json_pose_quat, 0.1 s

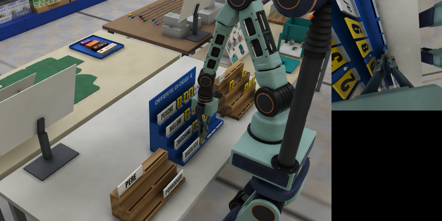R 315 -40 66, 0 -1 -100, -100 1 0, 4. Base. Camera -241 1077 1049, 46 -68 -57, -83 -56 1
{"arm": {"position": [0.315, -0.040, 0.066], "rotation": [0.003, 0.703, -0.711, 0.003], "gripper": 0.004}, "base": [0.000, 0.000, 0.000]}

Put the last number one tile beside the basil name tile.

{"arm": {"position": [0.315, -0.040, 0.064], "gripper": 0.019}}
